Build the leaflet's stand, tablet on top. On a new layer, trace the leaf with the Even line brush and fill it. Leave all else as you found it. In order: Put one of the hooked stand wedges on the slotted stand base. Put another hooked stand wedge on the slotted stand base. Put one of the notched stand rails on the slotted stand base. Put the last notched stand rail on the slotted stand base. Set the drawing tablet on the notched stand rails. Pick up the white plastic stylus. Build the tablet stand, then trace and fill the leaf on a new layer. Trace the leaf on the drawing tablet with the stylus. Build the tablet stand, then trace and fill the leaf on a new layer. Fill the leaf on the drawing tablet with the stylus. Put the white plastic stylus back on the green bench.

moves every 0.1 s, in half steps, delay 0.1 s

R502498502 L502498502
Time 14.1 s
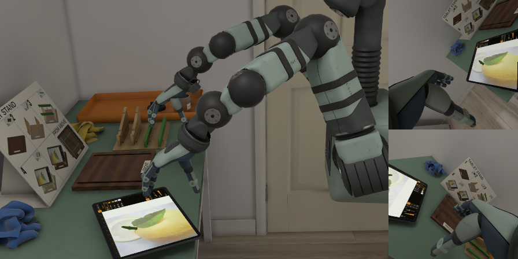C522 R474620561500600500402500518081t513490603i518589604m503590605r489590602e558560588 L481620465500600500599500484081t513510603i518411604m503411605r489410602e559552493

R502496502 L502494500
R502486500e498490498 L502486500e496488499
R502472500e496474499 L502474500e496474501
R502460500e496462501 L502462502e496462501
R504452501e498458498 L504450501e500456500
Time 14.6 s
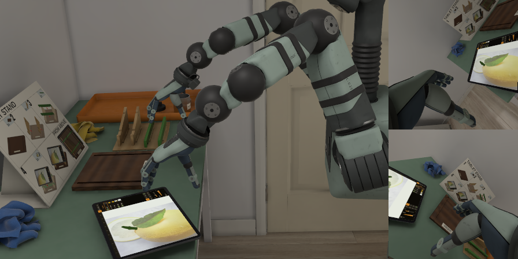C522 R473616561500600501402500518081t513490603i518589604m503590605r489590602e558557588 L481617465500600500599500484081t513510603i518411604m503411605r489410602e559549493

R504446501e502456498 L502444502e502456498
R502446502e501456496 L502446500e500458498
R502452500e497458496 L502452500e498458498
R502456500e496460499 L502456500e498458498
R502460502e496460501 L502460502e496458499
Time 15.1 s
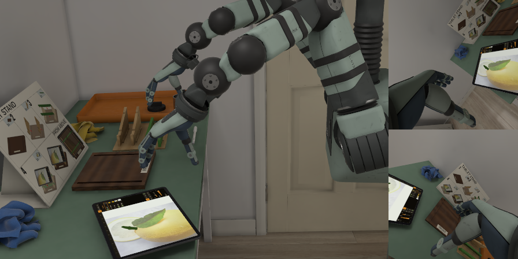C522 R474603561500600501402500518081t513490603i518589604m503590605r489590602e559545588 L481603465500600500599500484081t513510603i518411604m503411605r489410602e560538492

R502460502e496460501 L502460502e496458501
R502458502e496458499 L502458502e496458501
R502456500e498458498 L504456499e496458501
R504454499e498458498 L504454499e496458501
R504454499e498458500 L502454500e498458498
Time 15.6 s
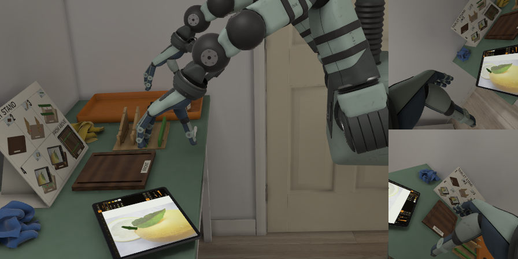C522 R473592561500600500402500518081t513490603i518589604m503590605r489590602e559534588 L481593465500600500599500484081t513510603i518411604m503411605r489410602e560527492

R502456502e496460501 L502456502e496458499
R502458502e496460499 L502456502e496458499
R502460502e496460499 L502460502e496458501
R502466502e494460501 L502466502e494460501
R502476500e494472501 L504478499e492470502
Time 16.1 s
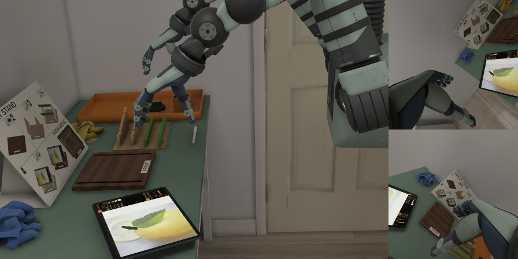C522 R473581561500600501402500518081t513490603i518589604m503590605r489590602e559523588 L481582465500600500599500484081t513510603i518411604m503411605r489410602e560515493

L502490500
hold
hold
hold
hold
R504498501 B500499501
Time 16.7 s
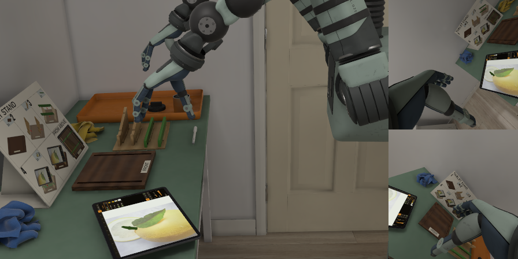C522 R473580561500600501402500518081t513490603i518589604m503590605r489590602e558519588 L480580465500600500599500484081t513510603i518411604m503411605r489410602e559512493

B503493509
B509483522
B516472537
B522462550
B527454560
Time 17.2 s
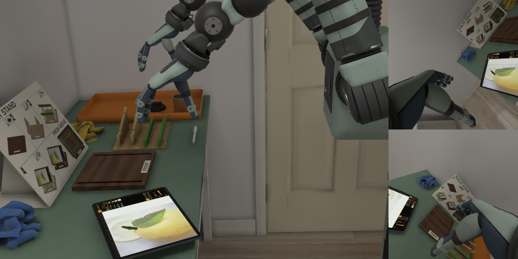C522 R470579558500600501401500512081t513490603i518589604m503590605r489590602e552519592 L483580463500600501599500489081t513510603i518411604m503411605r489410602e558512497

B531447569
B534444574
B535443576
B533445573
B530449568
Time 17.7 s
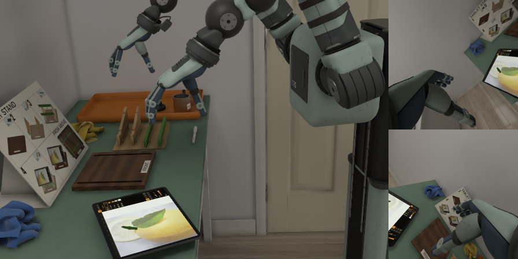C522 R451580553500600500401500487081t513490603i518589604m503590605r489590602e524519604 L487580463500600500599500514081t513510603i518411604m503411605r489410602e553512513

B527455560
B522463549
B515472536
B508484522
L509498496
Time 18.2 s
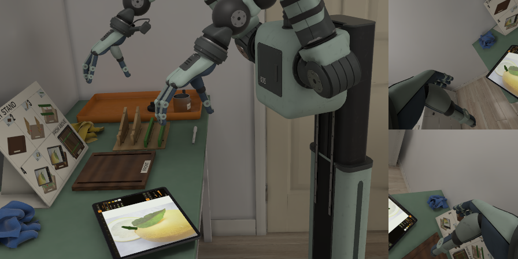C522 R437580545500600500405500468081t513490603i518589604m503590605r489590602e499519609 L490580464500600500594500534081t513510603i518411604m503411605r489410602e546512526

hold
hold
hold
hold
hold
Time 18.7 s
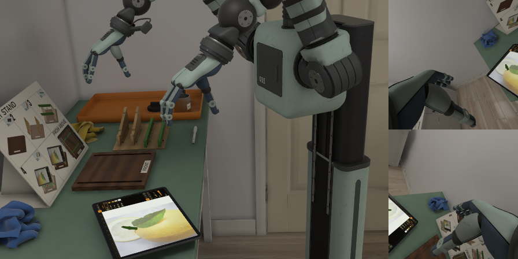C522 R439579542499600501406500466081t513490603i518589604m503590605r489590602e498519609 L493580462500600500594500535081t513510603i518411604m503411605r489410602e546511526

hold
hold
hold
hold
R499506516t500501500i500499500m500499500r500499500
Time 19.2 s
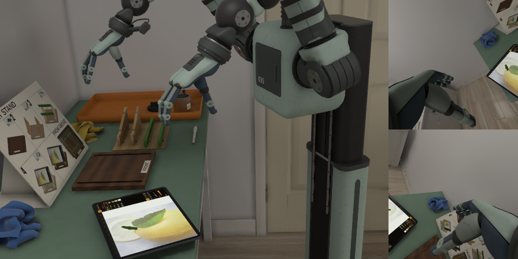C522 R438580543500600500406500466081t513490603i518589604m503590605r489590602e498519609 L492580463500600500594500535081t513510603i518411604m503411605r489410602e546512526

R495514536500502500500t500504501i500496501m500496500r500496500
R492526561500506500500t500507501i500493501m500492500r500492500
R492534581500508500500t500510501i500491501m500490500r500490500
R491540594500508500500t500511500i500489500m500489500r500489500
R490542598500506500500t500511500i500489500m500489500r500489500
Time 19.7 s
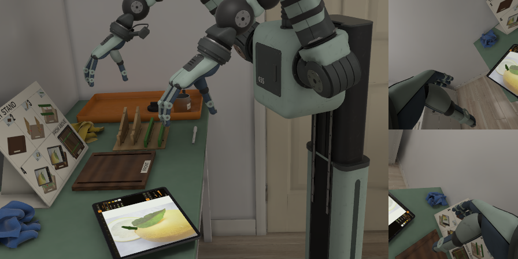C522 R436585554500600501405500470073t513496604i518582606m503582605r490582602e496519618 L492580463500600500594500535081t513510603i518411604m503411605r489410602e546512526

R488544600500506500500t500511500i500489500m500488500r500489500
R488546600500508500500t500506500i500498500m500498500r500494500
R488546600500510500500t501520498i500490499m500494499r500495500
R488544600500508500500t500502500i500498500m500498500r500499500e493530575
R488542599500508500500t500505500i500496500r500498500e495536577
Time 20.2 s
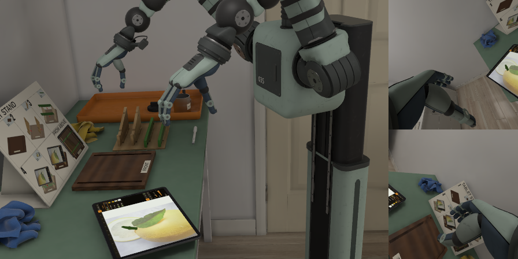C522 R433597580500600500403500476046t513512604i518570605m503571605r490569602e494523638 L492580463500600500594500535081t513510603i518411604m503411605r489410602e546512526

R488544600500508500500t499494500i500501500m500498500
R490544598500508500500t500497500
R490542598500508502500r500499500
R490544598500508502500
R488544599500508500500
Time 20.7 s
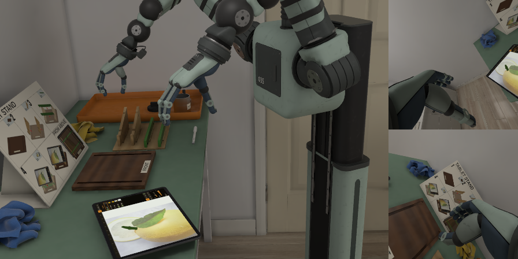C522 R429609606500600500401500483041t513513604i518567605m503567605r490568602e495533658 L492580463500600500594500535081t513510603i518411604m503411605r489410602e546512526

R488544600502508500500
R488544600502508500500
R490544598500508500500e520560557
R488542599500510502500e521564555
R490542598500508502500
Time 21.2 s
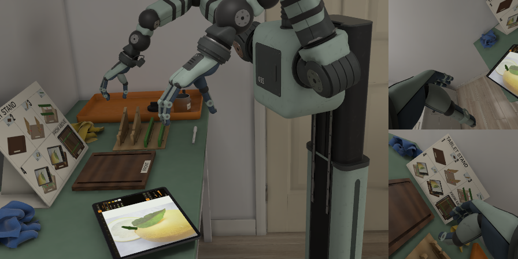C522 R426621632500600500401500490042t513513604i518567605m503567605r490567602e500547675 L492580463500600500594500535081t513510603i518411604m503411605r489410602e546512526

R489542596500508500500
R490536582500508500500e519574535
R491528567502506502500e515610534
R496524558502506502500e514620528
R496530570500506500500
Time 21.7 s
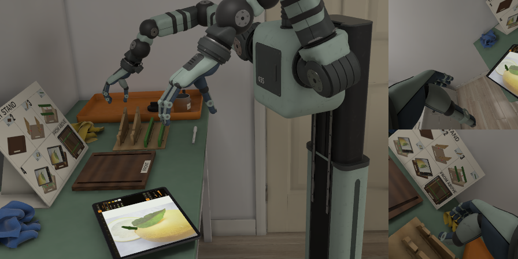C522 R422632654500600500400500496042t513513604i518567605m503567605r490567602e506568686 L492580463500600500594500535081t513510603i518411604m503411605r489410602e546512526

R493538587500508500500e516566509
R493548587502508500500e513532505
R495556577502506500500e509506504
R494552552e500492502
R497544525500502502500e496488499
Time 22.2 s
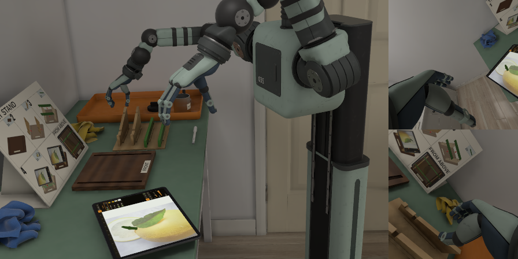C522 R420643674501600500400501502042t513513604i518567605m503567605r490567602e510584689 L492579463500600500594500535081t513510603i518411604m503411605r489410602e546512526

R501528506
R504510497
R504500497
hold
hold
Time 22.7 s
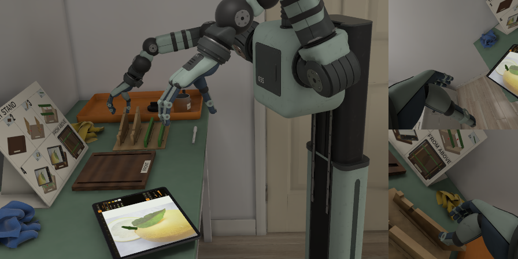C522 R419650678500600500400500503042t513513604i518567605m503567605r490567602e510583689 L492580463500600500594500535081t513510603i518411604m503411605r489410602e546511526

hold
hold
hold
R505494497
hold
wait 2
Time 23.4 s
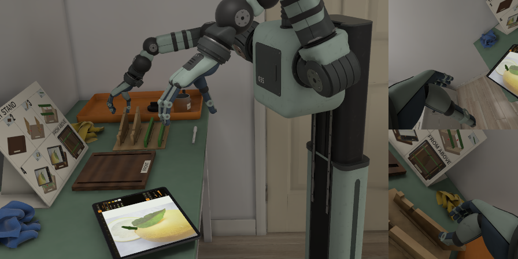C522 R420650677500600500400500503042t513513604i518567605m503567605r490567602e510584689 L492580463500600500594500535081t513510603i518411604m503411605r489410602e546512526

R510510490t500502500i500498500m500499500r500498500
R514524481502498500500t500505500i500495500m500496500r500495500
R513540483r500495500
R506548491t500504500i500495500m500496500r500495500
R504546497t500504500i500496500m500496500r500496500
R504538497t500501500i500499500m500498500
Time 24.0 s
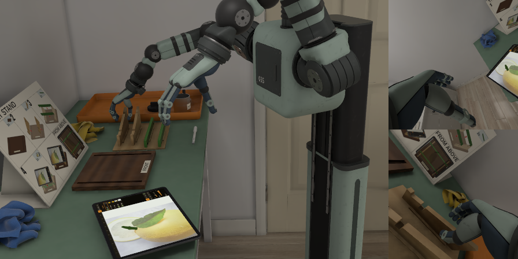C522 R421658675500600501400500502033t513517604i518562605m503563605r490562602e509582688 L492580463500600500594500535081t513510603i518411604m503411605r489410602e546512526

R504522497t500510498i500495499m500498500
Rt499500500i500499500
Rt500504499i500497500m500499500
Rt501516495i500490498m500494499
Rt500500501i500499501m500498501r500498500
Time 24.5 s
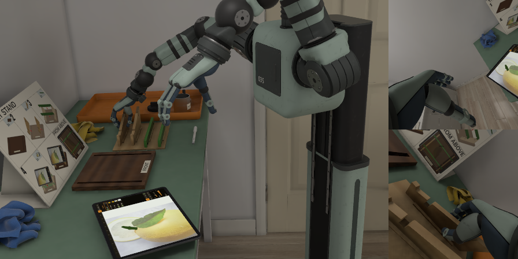C522 R421663675500600501400500502025t513522604i518558605m504560605r490559602e505579687 L492580463500600500594500535081t513510603i518411604m503411605r489410602e546511526

Rt500500502i500498501m500496501r500495500
Rt499496503i500499501m500496501r500495500
Rt500502501i500495500m500495500r500495500
Rt500505500i500494500m500494500r500495500
Rt500506500i500495500m500494500r500495500
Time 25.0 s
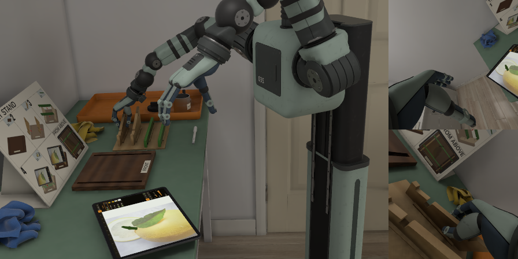C522 R421663675500600501400500502014t513526605i518552605m504554606r490554602e505579687 L492580463500600500594500535081t513510603i518411604m503411605r489410602e546512526

Rt500505500i500494500m500494500r500495500
Rt500500499i500499500m500494500r500494500
Rt500506498i500496499m500498499r500493500
Rt501511496i500494497m500498498r500494500
Rt501513496m500500498r500498499
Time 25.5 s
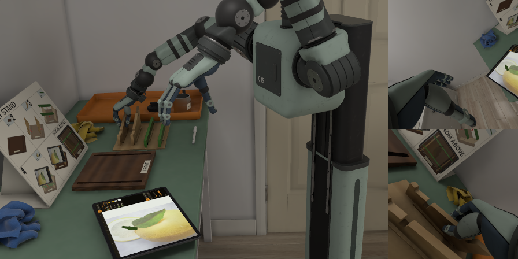C522 R421663675500600501400500502008t513528605i518548606m503547606r490547603e505579687 L492580463500600500594500535081t513510603i518411604m503411605r489410602e546511526

R504490501i499496498m500499499r500497499
R504480501t501511497i499496499
R504462499
R504448499i500494498r501496498
R504432499
